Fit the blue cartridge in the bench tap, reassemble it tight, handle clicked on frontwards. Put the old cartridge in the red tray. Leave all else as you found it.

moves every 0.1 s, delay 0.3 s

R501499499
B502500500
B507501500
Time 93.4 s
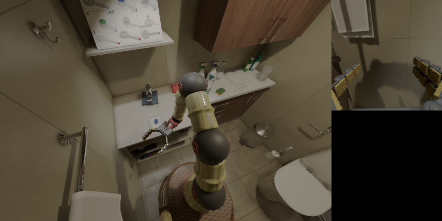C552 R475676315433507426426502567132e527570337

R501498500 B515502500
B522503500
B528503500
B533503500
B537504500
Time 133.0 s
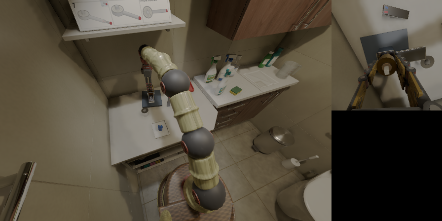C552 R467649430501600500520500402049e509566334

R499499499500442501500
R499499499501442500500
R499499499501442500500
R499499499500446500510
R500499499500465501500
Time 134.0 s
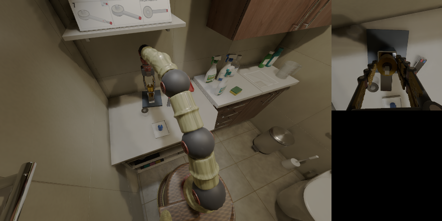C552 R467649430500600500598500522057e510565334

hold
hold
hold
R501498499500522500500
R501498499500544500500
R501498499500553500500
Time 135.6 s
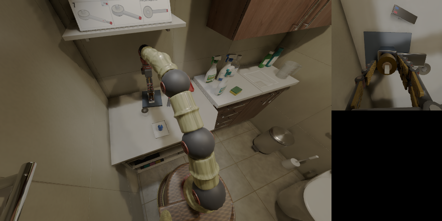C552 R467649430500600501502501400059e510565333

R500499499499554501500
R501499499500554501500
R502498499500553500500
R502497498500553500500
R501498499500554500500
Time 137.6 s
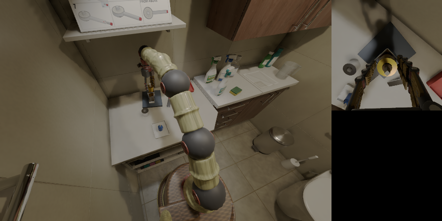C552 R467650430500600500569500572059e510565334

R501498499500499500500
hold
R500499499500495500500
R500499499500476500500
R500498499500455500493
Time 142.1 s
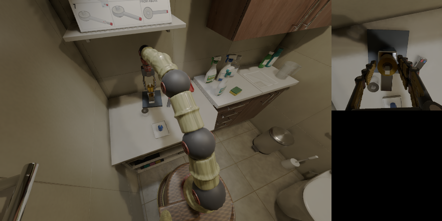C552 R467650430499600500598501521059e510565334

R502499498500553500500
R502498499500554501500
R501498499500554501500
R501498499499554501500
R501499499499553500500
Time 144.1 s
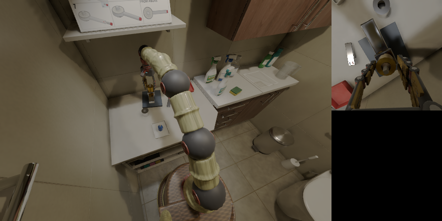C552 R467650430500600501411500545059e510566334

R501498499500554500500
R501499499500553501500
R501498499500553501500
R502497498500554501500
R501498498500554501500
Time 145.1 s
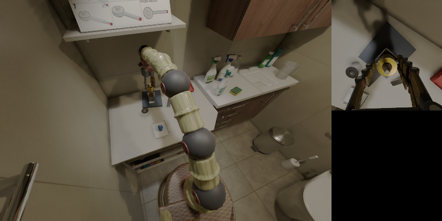C552 R467650430500600500575500566059e510566334

hold
hold
R501498499500499500500
R500498499500498500500
R500498499500494500500
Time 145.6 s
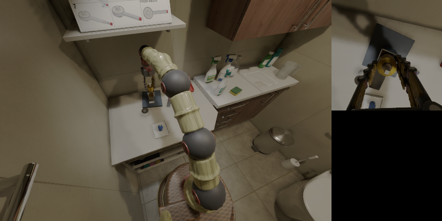C552 R467650430499600500583500556049e510565334

R500498499500475500500
R500498499500454500500
R500498499501444500500
R501498499501442500500
R501498499501442500500
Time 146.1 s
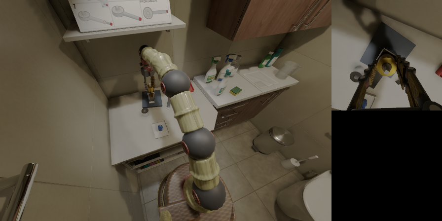C552 R467650430500600500559500581049e510566334

R501498499501442500500
R501498499501442500500
R501498499501442500500
R501498500501442500500
R500498500501443500500
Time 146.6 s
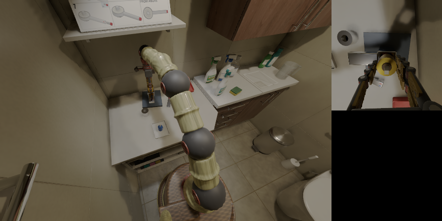C552 R467650430500600499459500591049e510566334

R500498500501443500500
R500497500501442501500
R500497500501442501500
R500497500501442501500
R500497500501442501500
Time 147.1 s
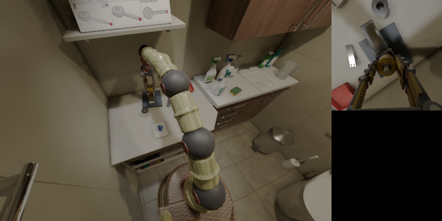C552 R467650430500600499401500511049e510566334

R500497500501443501500
R499497500501443501500
R499497500501442501500
R499496500501442501500
R499496500501443501500
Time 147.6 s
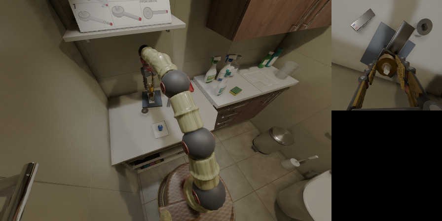C552 R467650430501600500441500419049e510566334

R499496500500443501500
R499496499500442501500
R499496499500442501500
R499496499500442501500
R499495499500442500500
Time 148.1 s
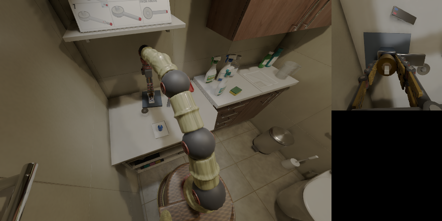C552 R467649430500600500541500409049e510566334

R499495499500443500500
R499495499500443500500
R499495498500446500500
R500497498500465501500
hold
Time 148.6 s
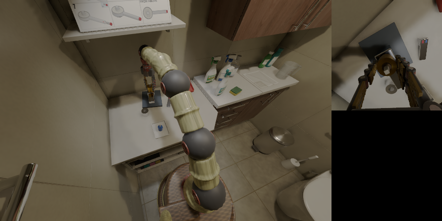C552 R467649430500600500599500489049e510566334

hold
hold
R501498499500500500500
hold
hold
hold
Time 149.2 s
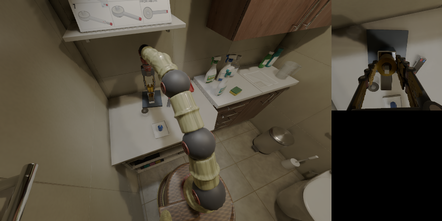C552 R467649430500600500598500521049e510566334

R502498499500500500500
hold
hold
hold
hold
R501498499500500500510
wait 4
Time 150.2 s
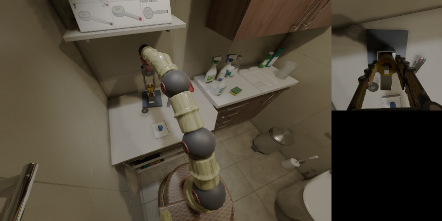C552 R468649430500600500598500521049e510566334

hold
hold
hold
R501498498500513501500
R501497498501536501500
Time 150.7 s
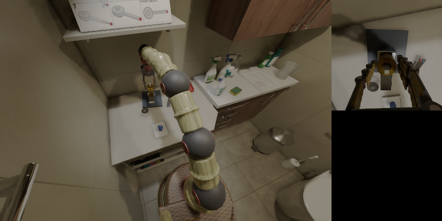C552 R468649430500600500598500521059e510566334

R501496498500552501500
R501497499500557500500
R501499499500557500500
R501499499500557500500
R501498499500558501500
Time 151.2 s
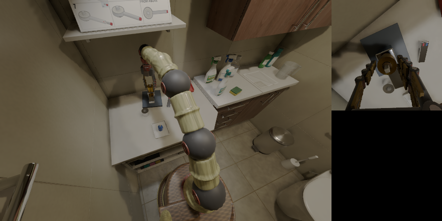C552 R467649430500600500591500458059e510566334

R501498499500558501500
R502498499500557500500
R502498499500557500500
R501499499500558501500
R501499498500558501500
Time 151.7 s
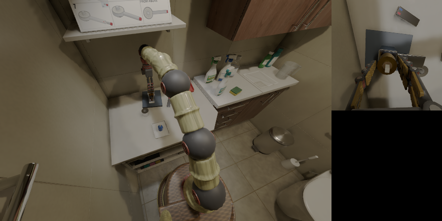C552 R467649430500600501509501400059e510565334

R502498498499557501500
R501498499499557500500
R501499500500557500500
R501499499500557500500
R502498498500558501500
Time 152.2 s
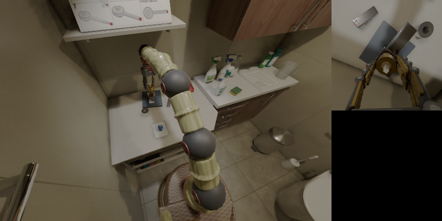C552 R467649430500600500418500443059e510566334

R502497498500558501500
R502498499500557501500
R501499499500557500500
R501499499500558500500
R501498499500558501500
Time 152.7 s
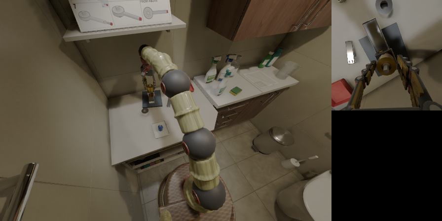C552 R467649430500600500409499542059e510565334

R501498499500557501500
R502498499500557501500
R501499499500557501500
R501498499500558501500
R501499498499558500500
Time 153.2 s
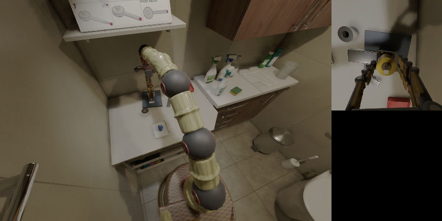C552 R467649430500600500491500600059e510566334

R501498499499557500500
R501499499500545500478
R502498499501524500500
R502498498500508500500
R501497499500502500500
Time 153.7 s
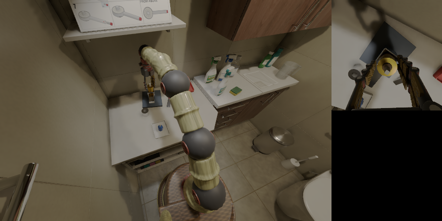C552 R467649430500600500578500562059e510566334

hold
R501499499
R502498498500499501500
R501498498500498501500
R501499498500485500500
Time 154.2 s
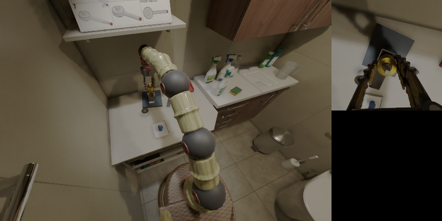C552 R467649430500600500583500556049e510566334

R501499498500464500500
R501498499500448500500
R501498499500443500500
R501498499500443500500
R502498499500443500500
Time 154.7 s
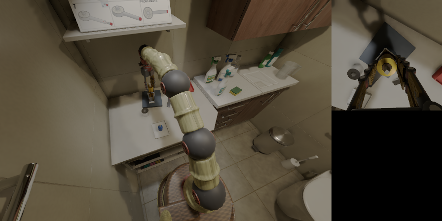C552 R467649430500600500550500587049e510566334

R502498499501442500500
R502498499501442500500
R501498499500443500500
R501498500500443500500
R501498500501443500500
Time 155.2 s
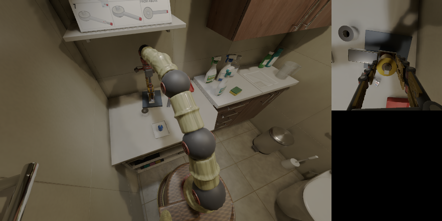C552 R467649430500600500450499586049e510565334

R501497500501442500500
R501497501501442500500
R501497501501442500500
R500497501501443500500
R500497501501443500500
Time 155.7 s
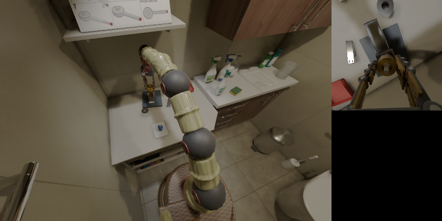C552 R467649430500600500400500500049e510566334

R500497501501443501500
R499496500501442501500
R499496500501442501500
R499496500501442500500
R499496500501443501500
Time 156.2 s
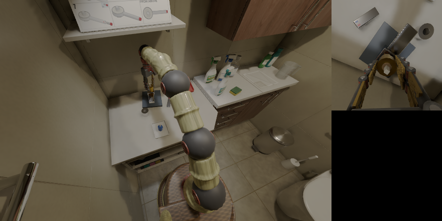C552 R468649430500600499450499413049e510566334

R499496499501443501500
R499496499501443501500
R499496499501442501500
R499496499501442501500
R499496498500442500500
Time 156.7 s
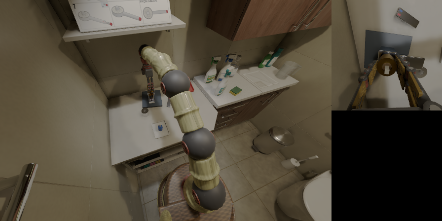C552 R468649430500600500550500413049e510566334

R499496498500443500500
R499496498500443500500
R500496498500455501500
R500497498500477501500
hold
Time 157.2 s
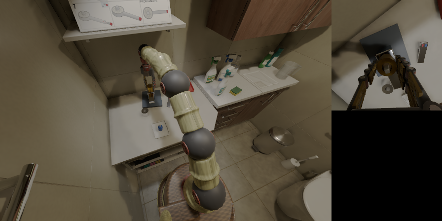C552 R467649430501600500600499500049e510566333

hold
R501490498
R501483498501500501500
R501477498506500503500
R501476498512501505500
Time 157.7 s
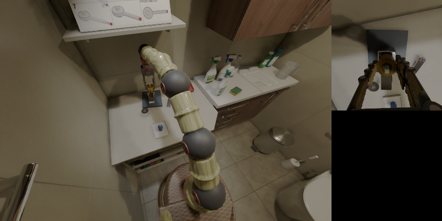C552 R467648430500600500598500520049e510565333

R502472498516501507500
R502469498519500508500
R503474497516500508500
R505482492512501506500
R511495482
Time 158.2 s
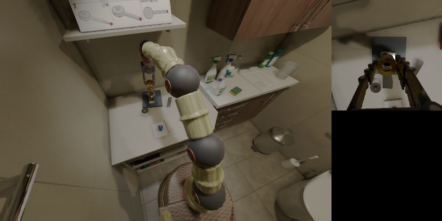C552 R467635430491597522598505521049e517551319

R517504470499502500500
R524512456494503498500
R529517449492503497500
R530524446491503497500
R528531450491503497500
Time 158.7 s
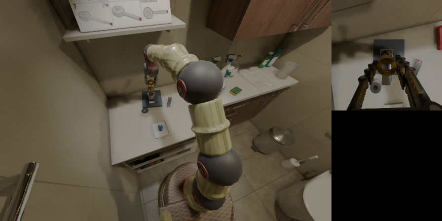C552 R474634418487595529598508518049e524541304

R522542460493503498500
R516550471494502498500
R510554481495501498500
R506554489495501498500
R504548494493501497500
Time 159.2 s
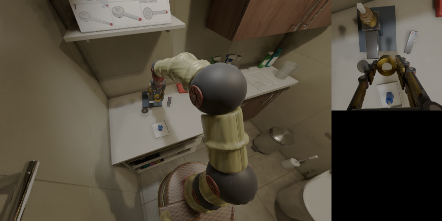C552 R486654397492598518599506513049e527539297

R503539496491500496500
R502528498491500496500
R501521498492500497500
R501514499
R501510499
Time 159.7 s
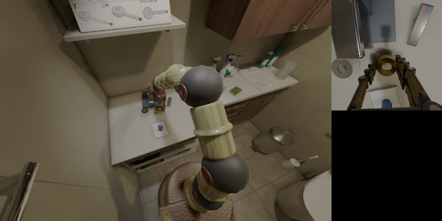C552 R488678393498600504599501511049e522548310

hold
hold
R501498500
hold
hold
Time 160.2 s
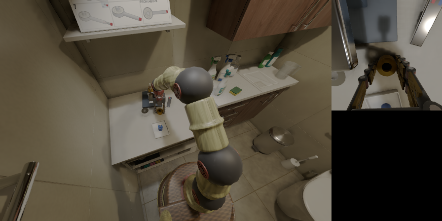C552 R487682393500600501599500511049e520551314

hold
R501499499500500500510
hold
hold
hold
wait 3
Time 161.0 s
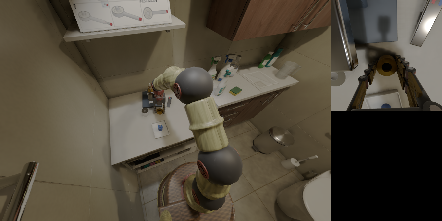C552 R487682393500600501599500511050e521551314

hold
R501497499500500500513
R501492499
R501484498500500500480
R501471498
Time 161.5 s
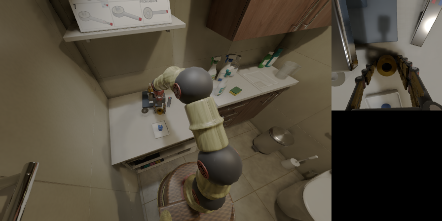C552 R487682393500600500599500511062e521551314

R501461499501500501500
R500449502503500501500
R498442504505500501500
R494440509510500501500
R490444514515499501500
